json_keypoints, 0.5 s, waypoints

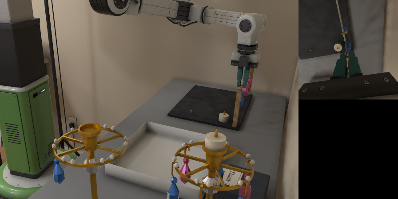R 812 134 976, 1 0 -100, 99 -16 1, 11. Base. Camera 759 -1019 1367, -24 89 -39, 96 27 1
{"arm": {"points": [810.7, 134.2, 1095.7, 796.3, 136.5, 975.5, 827.1, 131.5, 975.8]}, "base": [0.0, 0.0, 0.000]}

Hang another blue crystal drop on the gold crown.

{"arm": {"points": [792.1, 136.3, 1105.7, 778.2, 138.7, 985.7, 806.1, 134.2, 985.7]}, "base": [0.3, 0.1, 0.000]}
